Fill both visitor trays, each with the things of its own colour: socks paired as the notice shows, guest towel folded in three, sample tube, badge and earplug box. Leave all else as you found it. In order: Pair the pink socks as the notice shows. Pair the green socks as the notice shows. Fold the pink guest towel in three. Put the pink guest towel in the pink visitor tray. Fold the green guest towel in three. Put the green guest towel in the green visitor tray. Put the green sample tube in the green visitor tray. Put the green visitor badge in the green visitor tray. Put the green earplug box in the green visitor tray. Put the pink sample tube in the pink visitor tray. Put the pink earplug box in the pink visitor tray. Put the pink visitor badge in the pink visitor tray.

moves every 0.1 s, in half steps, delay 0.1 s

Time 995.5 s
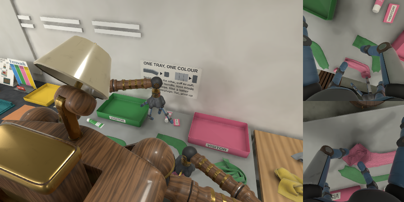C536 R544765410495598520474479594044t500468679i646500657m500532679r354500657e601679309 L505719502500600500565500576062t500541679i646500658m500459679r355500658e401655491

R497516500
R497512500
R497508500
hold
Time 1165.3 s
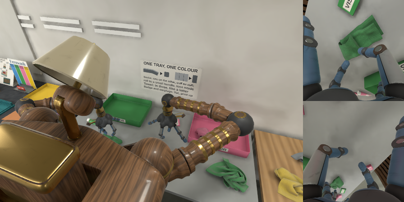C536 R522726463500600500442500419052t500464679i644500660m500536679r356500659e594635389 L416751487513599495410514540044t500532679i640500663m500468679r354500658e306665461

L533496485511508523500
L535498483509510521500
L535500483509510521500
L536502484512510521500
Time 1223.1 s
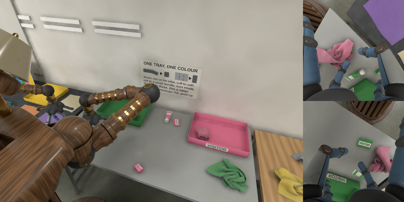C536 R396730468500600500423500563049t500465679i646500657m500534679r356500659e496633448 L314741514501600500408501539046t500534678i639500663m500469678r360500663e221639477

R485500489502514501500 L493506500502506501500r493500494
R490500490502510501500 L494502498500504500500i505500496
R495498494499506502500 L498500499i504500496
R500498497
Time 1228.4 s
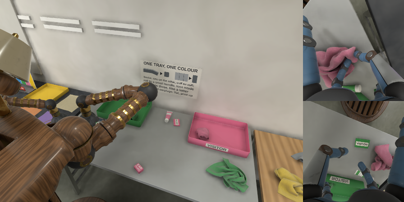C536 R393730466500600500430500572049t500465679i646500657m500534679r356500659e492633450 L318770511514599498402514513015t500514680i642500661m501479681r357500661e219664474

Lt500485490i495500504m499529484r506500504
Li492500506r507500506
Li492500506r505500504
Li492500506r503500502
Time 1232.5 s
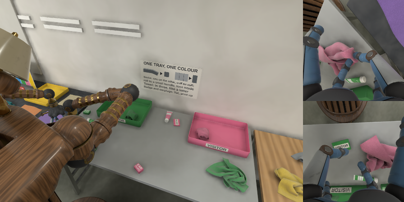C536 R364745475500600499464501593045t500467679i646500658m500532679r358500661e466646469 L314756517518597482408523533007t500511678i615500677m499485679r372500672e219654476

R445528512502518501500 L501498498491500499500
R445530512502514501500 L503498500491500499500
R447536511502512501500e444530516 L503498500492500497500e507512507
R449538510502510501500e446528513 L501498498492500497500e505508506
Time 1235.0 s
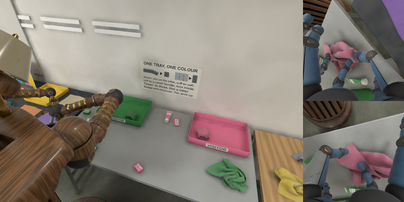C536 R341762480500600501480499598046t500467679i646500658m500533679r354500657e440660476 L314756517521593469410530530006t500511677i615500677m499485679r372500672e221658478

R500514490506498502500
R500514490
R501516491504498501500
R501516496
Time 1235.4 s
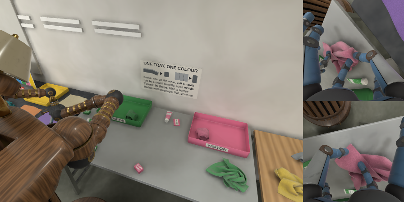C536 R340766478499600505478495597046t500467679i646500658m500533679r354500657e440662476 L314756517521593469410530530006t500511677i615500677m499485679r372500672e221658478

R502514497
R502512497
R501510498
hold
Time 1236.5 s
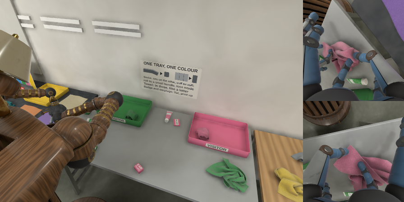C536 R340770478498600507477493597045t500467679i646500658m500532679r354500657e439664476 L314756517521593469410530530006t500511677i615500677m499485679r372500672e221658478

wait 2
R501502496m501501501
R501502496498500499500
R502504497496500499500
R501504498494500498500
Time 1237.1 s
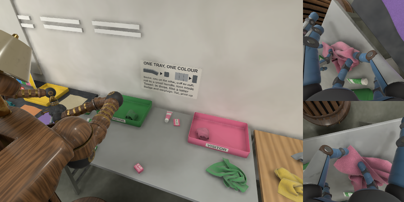C536 R340770478499600507477493597046t500467679i646500658m500533679r354500657e439664476 L314756517521593469410530530006t500511677i615500677m499485679r372500672e221658478

R501504498494500498500
hold
hold
hold
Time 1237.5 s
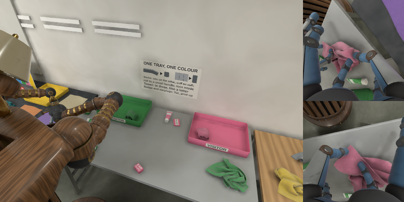C536 R340770478499600504477496597046t500467679i646500658m500533678r354500657e439665476 L314756517521593469410530530006t500511677i615500677m499485679r372500672e221658478

R501502496
hold
Rm501501501
Rm501501502
hold
Rt500502500m501498501
Rt500504500m500495500
Rt500504500m500494499
Rt500504500m500494500
Rt500504500m500495500
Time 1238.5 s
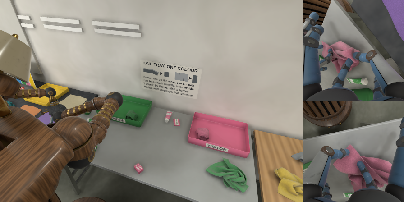C536 R340770478499600504477496597038t500471679i646500658m500529679r354500657e439665476 L314756517521593469410530530006t500511677i615500677m499485679r372500672e221658478

R504502495497500500500t500504500m500499500
Rt500504500m500502500
Rt500504500m500502500
R502504497t500504500
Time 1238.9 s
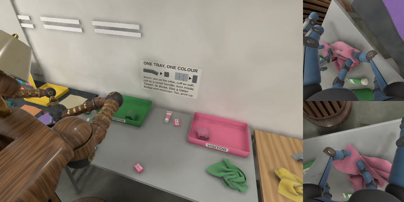C536 R340770478499600503477497597032t500476679i646500658m500527678r354500657e439665476 L314756517521593469410531530006t500511677i615500677m499485679r372500672e221658478

Rt500504500
Rt500504500
Rt500504500m500502501
Rt500505500
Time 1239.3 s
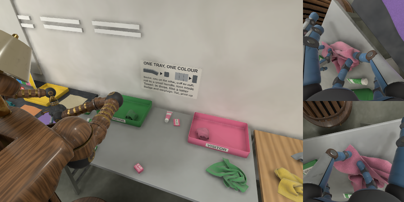C536 R340770478499600503477497597027t500481679i646500658m500527678r354500657e439665476 L314756517521593469410531530006t500511677i615500677m499485679r372500672e221658478

Rt500505500
Rt500505500
Rt500505500
Rt500505500
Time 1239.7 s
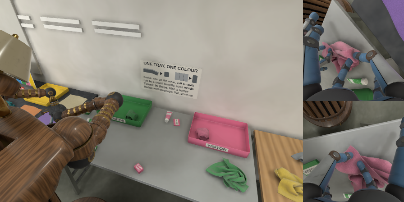C536 R340770478499600503477497597022t500486679i646500658m500528678r354500657e439665476 L314756517521593469410530530006t500511677i615500677m499485679r372500672e221658478

Rt500505500
Rt500505500
Rt500505500
Rt500506500
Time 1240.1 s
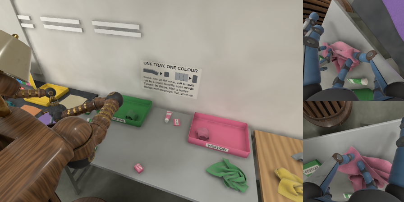C536 R340770478499600503477497597016t500492679i646500658m500528678r354500657e439665476 L314756517521593469410531530006t500511677i615500677m499485679r372500672e221658478

Rt500506501
Rt500506496i498500502m500493497r502500501
Rt500511491i492500506m500484493r505500505
Rt500514488m500478489r507500506
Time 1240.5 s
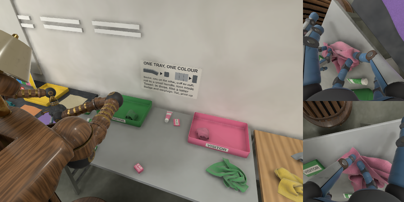C536 R340770478499600503477497597007t500499679i645500658m500527677r355500659e439665476 L314756517521593469410530530006t500511677i615500677m499485679r372500672e221658478

Rt500510492i492500506m500481491r508500506
Ri492500506r508500506
Ri492500505m500484492r508500506
R501502496i492500505r508500505
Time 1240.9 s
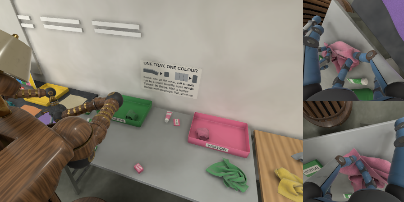C536 R340770478499600503477497597002t500500676i635500666m500522676r364500666e439665476 L314756517521593469410531530006t500511677i615500677m499485679r372500672e221658478

Ri492500505r508500505
Ri492500505r508500505
Ri492500504r508500505
R502502497i492500504r509500505
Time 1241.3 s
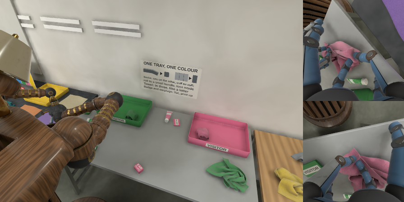C536 R340770478499600503477497597002t500500676i625500672m500522676r373500672e439665476 L315756517521593469410531530006t500511677i615500677m499485679r372500672e221658478

Ri493500504
Rr505500502
Ri496500502r504500502
Rr504500501
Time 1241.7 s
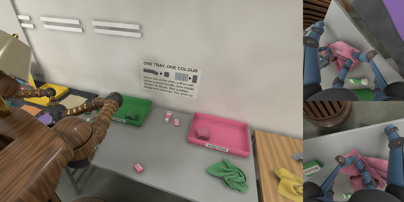C536 R340770478499600503477497597002t500500676i617500676m500522676r382500676e439665476 L314756517521593469410531530006t500511677i615500677m499485679r372500672e221658478

hold
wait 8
R502496497 L502494497502500501500
R504488498 L505492496506500502500
R505480496 L505488496508500503500
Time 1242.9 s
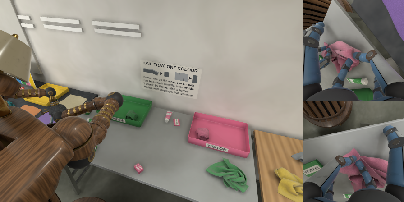C536 R340770478499600503477497597002t500500676i615500677m500522676r385500677e439665476 L315756517521593470409530530006t500511677i615500677m499485679r372500672e221658478

R506472495498498499500 L506484495510500503500
R508466496498494499500e504478501 L507482493512500504500
R508466499498492499500e507476500 L507482493512500504500
R513466499498490499500e510476500 L506482495509500504500
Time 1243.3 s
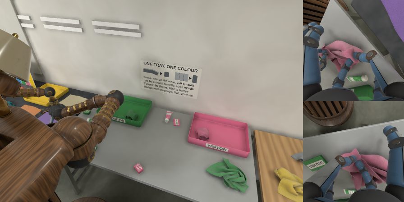C536 R342763478500600502474498597002t500500676i615500677m500522676r385500677e441662476 L316753516518596478409525533006t500511678i615500677m499485679r372500672e220654477

R517468500498488499500 L506484495508500503500
R519468501498486499500 L509482494508500503500
R522470501498482499500 L507482493508500503500
R522470501500478500500 L507482493508500503500
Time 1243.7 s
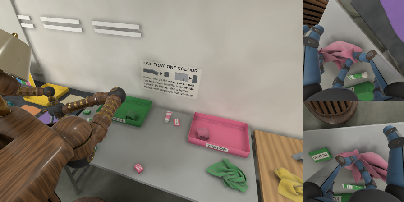C536 R345757478500600501464499593002t500500676i615500677m500522676r385500677e445657475 L317750516516597484408520534006t500511678i615500677m499485679r372500672e220650477

R522470501500478500500 L507482493508500503500
R522472504498478499500e520478497 L508482496508500503500
R524474508498478499500e518478496 L508482496505500504500e504492505
R524474508498478499500e521482495 L508482496503500502500e507480507
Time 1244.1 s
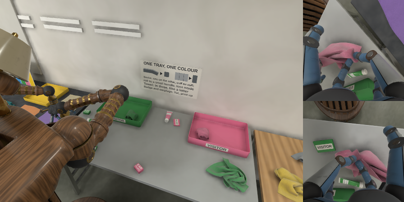C536 R350750479500600501449499586002t500500676i615500677m500522676r385500677e450652474 L319746515514599490408516535006t500511678i615500677m499486679r372500672e220646477

R524476508498478499500e522484494 L509482494503500502500e509480509
R526476509500478500500e522484494 L507482493503500502500m501522486
R526478509500476500500e523484492 L506484495503500502500
R526478509498476499500 L508482496505500504500
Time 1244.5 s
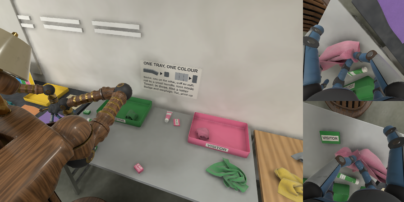C536 R356745482500600500434500575002t500500676i615500677m499521676r385500677e455647473 L320742515512599492407514535006t500511678i615500677m499486679r372500672e221642478

R527476510498478499500 L509482494
R526474512500478500500 L508480496502500504500
R525478510500476500500 L506484495502500504500
R523480509500478500500 L506484495503500502500
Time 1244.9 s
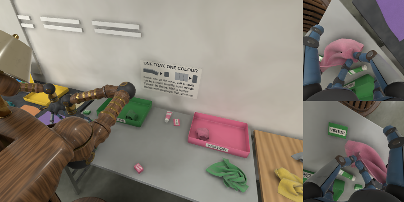C536 R361740484500600499422500562002t500500676i615500677m499521675r385500677e460644470 L321739514509599495407511535006t500511678i615500677m499486679r372500672e223640479

R518484506500484500500 L506486495503500502500
R515488503501488498500 L505490496
R510490503501490498500 L504492498502500501500
hold
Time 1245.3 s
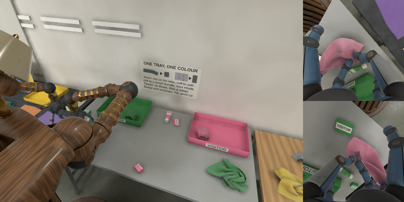C536 R365737486500600500414500552002t500500676i615500677m499521675r385500677e464642469 L322737514508600496407509535006t500511678i615500677m499486679r372500672e224637479

hold
R502498497
hold
hold
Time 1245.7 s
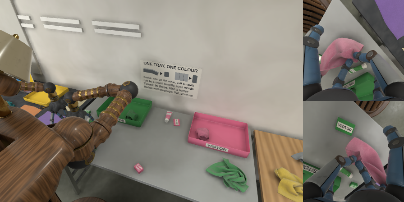C536 R365737487500600500414501551002t500500676i615500677m498521675r385500677e465642469 L322736514508600497407509535006t500511678i615500677m499486679r372500672e224637480

hold
hold
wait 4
R503490500 L501488496502500501500
R506478502500496500500 L501478496
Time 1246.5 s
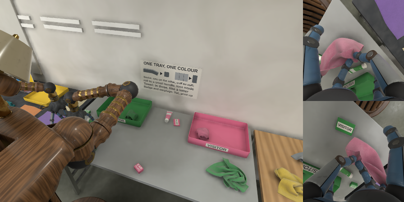C536 R365737486501600500414501551002t500500676i615500677m498521675r385500677e465642469 L322736514508600497407509535006t500511678i615500677m499486679r372500672e224637480

R508468506503494500500 L501466498503500502500
R510462507503494500500 L501458498505500504500
R511456508503494500500 L501454496505500504500
R512452511504494498500e505470494 L502452497503500502500e504468495
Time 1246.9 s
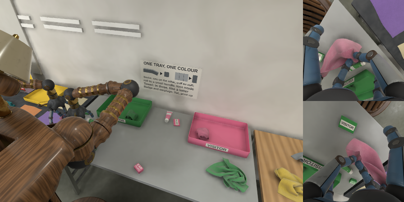C536 R367729489500600501412500547002t500500676i615500677m498521676r385500677e466639468 L322729514506600500407506535006t500511678i615500677m499486679r372500672e224633478

R512452511504492498500e502468494 L501450498503500502500e506464495
R512452511501492498500e503472492 L501450498505500504500e506464495
R512452511501494498500 L501450498505500504500
R512450511504494498500 L501450498503500502500
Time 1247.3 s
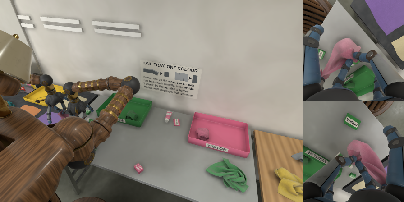C536 R369719492501600503409500542002t500500676i615500677m498522676r385500677e468632466 L322718514505600503407503536006t500511678i615500677m499486679r372500672e224625476

R511452508504494498500 L501450498504500501500
R510452507503496500500e503474492 L500450497504500501500e502470487
R510450507504496498500e501470491 L500450497503500502500e504472491
R508448506e500474493 L504450498503500502500e498498499
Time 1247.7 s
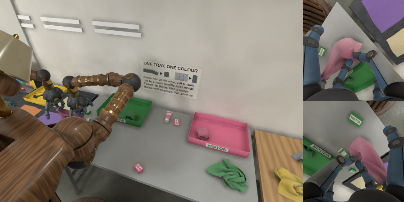C536 R371708494502600506408499538002t500500676i615500677m499522676r385500677e470626463 L322707514504600506407502536006t500511678i615500677m499486679r372500672e224618473

R508450503502498497500e500476493 L503450500504500501500e493518503
R506450502504496498500e499474492 L500450500504500501500e496508499
R504452501e500474490 L500450500e501490496
R506450499503500500500e499478492 L503450500503500500500e505480494
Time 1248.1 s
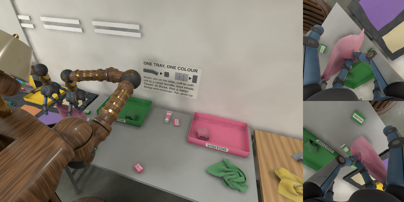C536 R372697496503600509407500536002t500500676i615500677m499522676r385500677e470620461 L323696515504600509407500536006t500511678i615500677m499486679r372500672e223618472

R506448499504500498500e500498500 L503450500504500501500e504484495
R506448499504500498500e499512504 L503450500504500501500e500504503
R504450501504500498500e498502503 L503450500503500500500e499522509
R504450501e494486498 L502450501503500500500e500512507
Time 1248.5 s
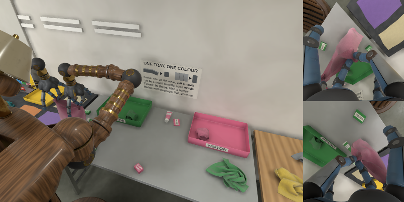C536 R373686496503599511407499536002t500500676i615500677m499522676r385500677e471618460 L323685515505599512407500536006t500511678i615500677m499486679r372500672e223615470

R504450498502500497500e494476495 L502452501503500500500e504492501
R505448496504500498500e493474493 L501450498503500500500e505482496
R506448499504500498500e494474491 L501448498503500500500e505480496
R506450499504500498500e493476493 L503450500503500500500e507480497
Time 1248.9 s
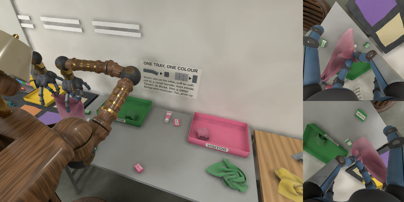C536 R373675497504599514406499535002t500500676i615500677m499522676r385500677e470613458 L323674516506599514407500535006t500511678i615500677m499486679r372500672e223615469

R506456499e492480494 L502458501504500501500
R503464500501500498500e494484495 L502464501
R504472498 L500472500
R504478498501502498500 L501480498
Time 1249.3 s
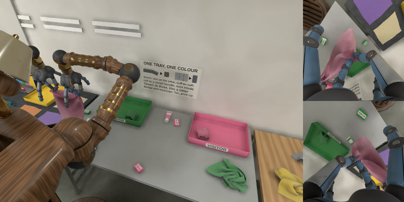C536 R374666498505599515406500535002t500500676i615500677m499522676r385500677e469608456 L324666516506599516407500536006t500511678i615500677m499486679r372500672e224610468

L500490497
L500496497
hold
hold
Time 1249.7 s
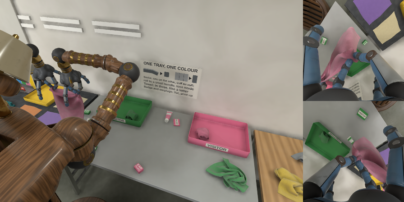C536 R374664498506599516407500536002t500500676i615500677m499522676r385500677e469606456 L324664516506599516407500536006t500511678i615500677m499486679r372500672e224610467

hold
hold
hold
hold
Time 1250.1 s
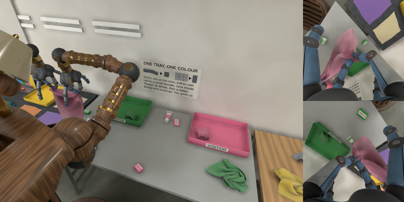C536 R374664498506599516407500536002t500500676i615500677m499522676r385500677e469606456 L324664516506599516407500536006t500511678i615500677m499486679r372500672e224609467

hold
hold
hold
hold
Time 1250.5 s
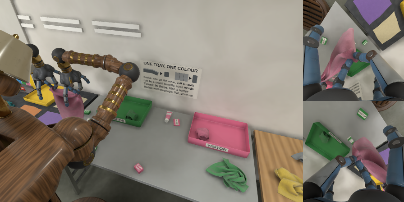C536 R374664498506599516407500536002t500500676i615500677m499522676r385500677e469606456 L324664516506599516407500536006t500511678i615500677m499486679r372500672e224609467

hold
hold
hold
hold
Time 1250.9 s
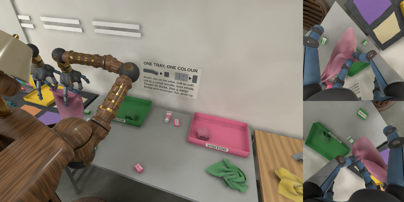C536 R374664498506599516407500536002t500500676i615500677m499522676r385500677e469606456 L324664516506599516407500536006t500511678i615500677m499486679r372500672e224609467

hold
hold
hold
hold
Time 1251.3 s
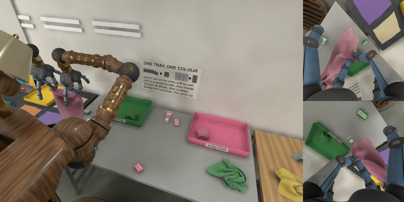C536 R374664498506599516407500536002t500500676i615500677m499522676r385500677e469606456 L324664516506599516407500536006t500511678i615500677m499486679r372500672e224609467

hold
hold
hold
hold
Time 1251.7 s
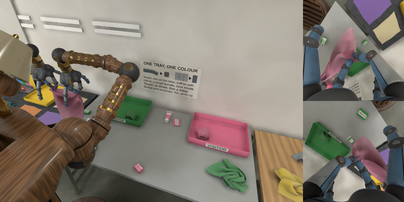C536 R374664498506599516407500536002t500500676i615500677m499522676r385500677e469606456 L324664516506599516407500536006t500511678i615500677m499486679r372500672e224609467

hold
hold
hold
hold
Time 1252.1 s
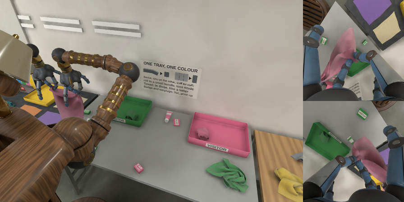C536 R374664498506599516407500536002t500500676i615500677m499522676r385500677e469606456 L324664516506599516407500536006t500511678i615500677m499486679r372500672e224609467

hold
hold
hold
hold
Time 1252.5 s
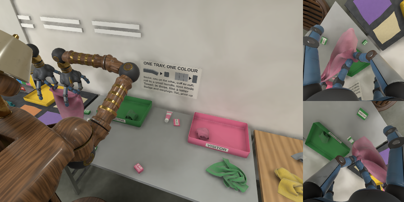C536 R374664498506599516407500536002t500500676i615500677m499522676r385500677e469606456 L324664516506599516407500536006t500511678i615500677m499486679r372500672e224609467

hold
hold
hold
B500494500
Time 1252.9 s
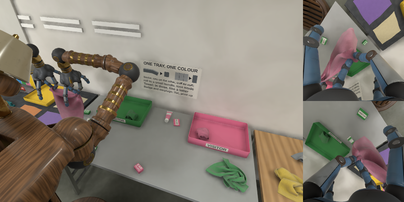C536 R374664498506599516407500536002t500500676i615500677m499522676r385500677e469606456 L324664516506599516407500536006t500511678i615500677m499486679r372500672e224609467

B500485500
L505496496502500501500 B500476500
R512498494502500501500 B500467499
B500458499
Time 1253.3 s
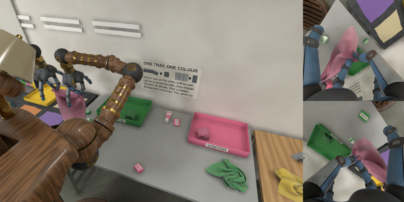C536 R381664495506599516407500536002t500500676i615500677m499522676r385500677e475606454 L331664514506598516407500536006t500511678i615500677m499486679r372500672e230609465

R506500495 B500450499
B500444499
B500440500
B500436500
